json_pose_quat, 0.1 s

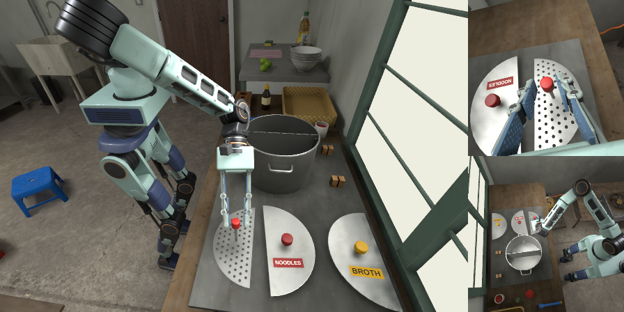R 425 -393 106, 6 -73 -68, -100 -9 0, 36. Base. Camera 462 -736 587, -8 78 -63, 100 9 -3
{"arm": {"position": [0.425, -0.393, 0.106], "rotation": [0.272, 0.675, -0.619, 0.295], "gripper": 0.036}, "base": [0.000, 0.000, 0.000]}

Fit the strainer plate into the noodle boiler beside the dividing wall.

{"arm": {"position": [0.425, -0.395, 0.104], "rotation": [0.270, 0.676, -0.619, 0.296]}}
